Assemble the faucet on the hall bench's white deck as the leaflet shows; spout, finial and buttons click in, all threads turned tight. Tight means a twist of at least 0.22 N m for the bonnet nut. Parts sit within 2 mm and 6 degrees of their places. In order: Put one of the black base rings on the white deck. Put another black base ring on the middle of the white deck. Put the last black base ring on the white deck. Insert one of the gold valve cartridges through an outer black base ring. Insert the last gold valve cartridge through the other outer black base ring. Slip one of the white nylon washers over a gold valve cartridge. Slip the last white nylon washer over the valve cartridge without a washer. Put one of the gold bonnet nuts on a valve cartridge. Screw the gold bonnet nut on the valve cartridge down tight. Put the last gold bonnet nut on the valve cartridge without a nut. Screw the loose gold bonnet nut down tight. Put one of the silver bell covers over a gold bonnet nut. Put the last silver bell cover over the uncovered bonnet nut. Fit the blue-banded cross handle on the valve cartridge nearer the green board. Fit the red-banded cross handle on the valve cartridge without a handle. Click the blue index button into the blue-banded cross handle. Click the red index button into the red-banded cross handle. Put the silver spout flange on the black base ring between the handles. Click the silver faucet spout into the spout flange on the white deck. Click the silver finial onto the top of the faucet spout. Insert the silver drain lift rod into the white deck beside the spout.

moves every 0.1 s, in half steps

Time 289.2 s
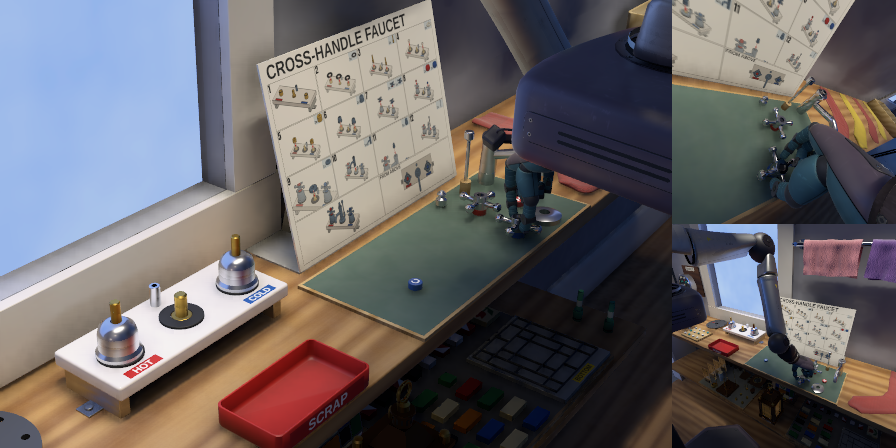C528 R571675587499600499481500598018t515523624i515569625m506543574r490540566l479539559e534550549

Rt500499500i500501500m500500501
Rt500504499i500495499m500500499r500500499
Rt500499501i500502501m500500501r500500501
Rt500499501r500500501
hold
Rt500504500i500494500
Rt500505500
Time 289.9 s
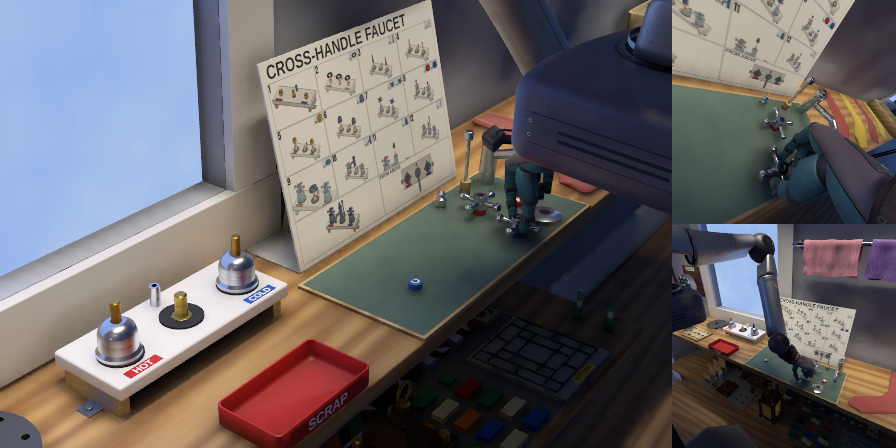C528 R571675587499600500481500598015t515525624i515567626m506543574r490540567l479539559e534551549

Rt500505500i500493500
Rt500504500i500494500
Rt500504500i500498500
Rt500501500i500497499
Rt500507498i501491497m500500499r500500498l500500499
Rt501513496i502485495m500500497r500500497l500500497
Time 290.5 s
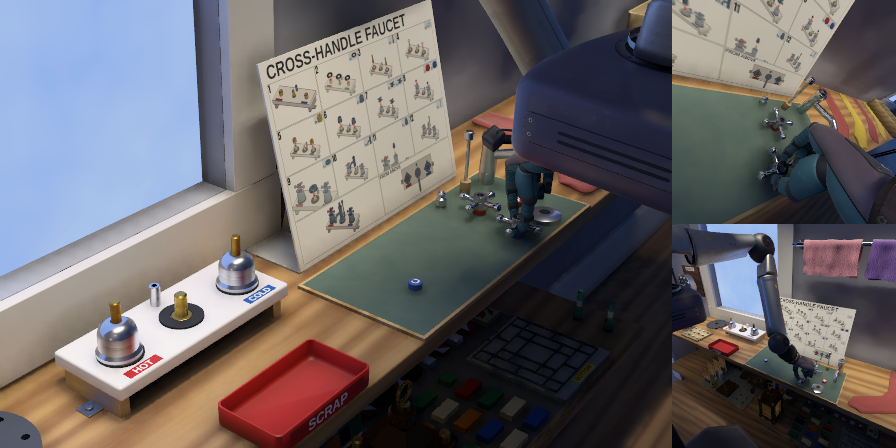C528 R571675587499600500481500598009t515529625i515562626m506543574r490540566l479539559e534550549

Rt502518494i503482493l501500497
R500498498i503483494m500500497r500500497
R500492498i503483494m500500497r500500497l501501498
R493478495m500500497l500500498
R481466489m500500497r500500497l500500498
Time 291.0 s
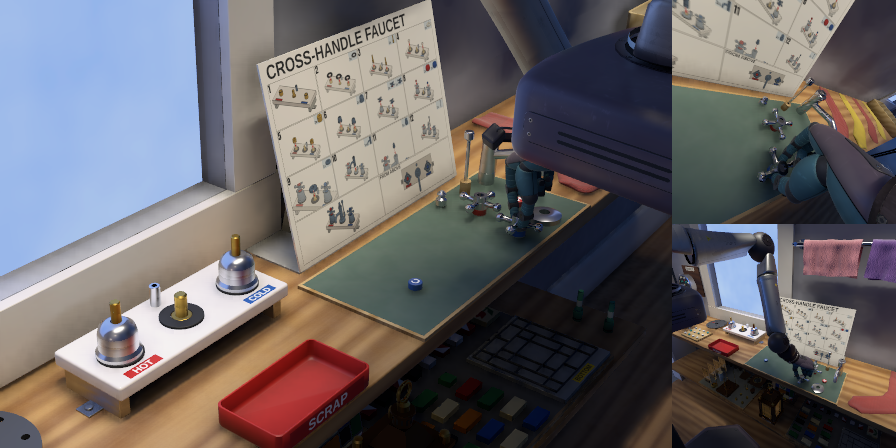C528 R571674586499600499481500598007t515530624i516561625m506544570r490540562l479540555e533549549

R457456475m500500497l500500498
R431454461m500500497r500501497l500501498
R407456447500502500500e430446428
R394462439m500500497r500501498l500501498
R389466434
